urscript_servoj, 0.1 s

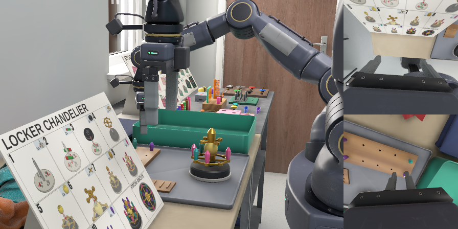R joints 9 55 8 58 -29 69 -16, 622 -273 91, -1 0 -100, 39 -92 -1, 23. L joints -1 6 0 99 -21 76 7, 400 280 281, 0 0 -100, 0 -100 0, 110. Torso joints 513. Base. Camera 167 1071 461, 26 -94 -22, -96 -27 2
servoj([0.1591, 0.9608, 0.1469, 1.0129, -0.5028, 1.1972, -0.2849]) # right
rq_move(201) # right
servoj([-0.0227, 0.1096, 0.0035, 1.7301, -0.3611, 1.3264, 0.1186]) # left
rq_move(0) # left
set_torso([0.513])
set_base([0.000, 0.000, 0.0000])

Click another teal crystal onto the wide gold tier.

servoj([0.1786, 1.0782, 0.1454, 0.7888, -0.4982, 1.2738, -0.3672]) # right
set_base([0.000, 0.000, 0.0001])
